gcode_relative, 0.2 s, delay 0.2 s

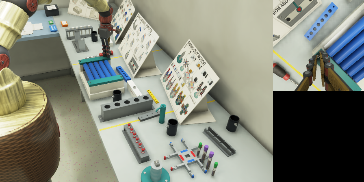R 574 547 124, 0 0 -100, -66 -75 0, 7. Base. Camera 205 -851 886, 31 75 -59, 93 -36 3

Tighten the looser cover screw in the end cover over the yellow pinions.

G91 G1 X2.8 Y0.0 Z-0.1 A0.2 B-0.3 C-23.8 S0.2
